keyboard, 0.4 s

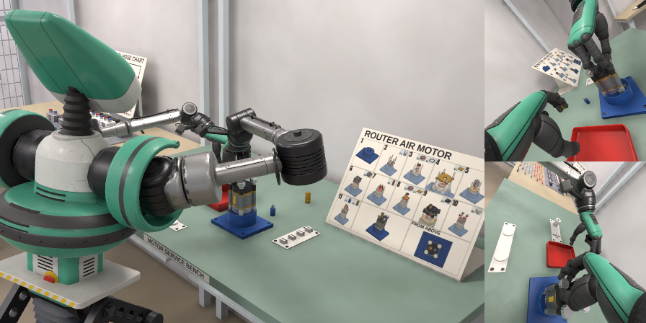R -29 576 1438, 0 100 -1, -15 1 99, 11, tips 11 34 123, 25 59 124, 5 61 124, -9 40 59, -21 40 54. L -22 602 1601, 31 94 -13, -86 34 37, 68, tips 15 -5 125, 24 -88 125, 6 -88 125, -10 -40 66, -22 -39 60. Base. Camera 722, 0 34 94, 100 -1 0

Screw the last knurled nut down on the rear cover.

R> d1 e22 x11 thumb 2 0 0 middle 0 -1 -1 ring -1 2 -2 little 0 1 -2
